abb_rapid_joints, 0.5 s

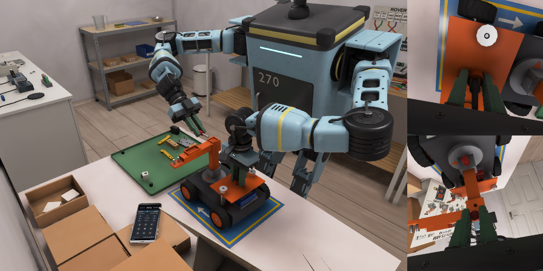R joints 100 53 -104 113 -52 35 124, 411 -84 1023, -2 81 -58, -100 0 4, 14. L joints 93 30 -97 107 79 -82 77, 412 105 929, 0 0 -100, -2 -100 0, 23. Torso joints 498. Base. Camera 945 579 1517, -55 -66 -51, -76 65 -2
T_ROB_R: MoveAbsJ [99.6,52.8,-103.6,112.9,-52.2,34.5,123.8], vmax, fine, tool0;
T_ROB_R: g_MoveTo 13.5;
T_ROB_L: MoveAbsJ [93.4,30.2,-97.0,106.7,79.1,-81.5,76.7], vmax, fine, tool0;
T_ROB_L: g_MoveTo 23.1;
Set_torso [497.6];
Set_base [0.0,0.0,0.0];

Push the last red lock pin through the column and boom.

T_ROB_R: MoveAbsJ [97.6,51.6,-104.8,111.8,-53.5,32.7,123.3], vmax, fine, tool0;
T_ROB_R: g_MoveTo 0.0;
T_ROB_L: g_MoveTo 0.4;
Set_base [-0.1,0.1,0.0];
